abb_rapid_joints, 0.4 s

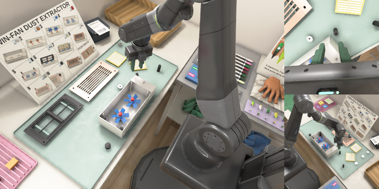R joints 16 40 95 0 45 17, 480 -187 119, -1 0 -100, -55 -84 0, 32. Torso joints 470. Base. Camera 205 380 790, 21 -54 -82, -85 -51 12
MoveAbsJ [15.8,39.6,95.4,0.1,45.2,17.3], vmax, fine, tool0;
g_MoveTo 31.9;
Set_torso [469.6];
Set_base [0.0,0.0,0.0];

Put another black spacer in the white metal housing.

MoveAbsJ [18.0,40.6,94.1,-0.1,45.1,17.8], vmax, fine, tool0;
Set_base [0.2,0.0,0.0];
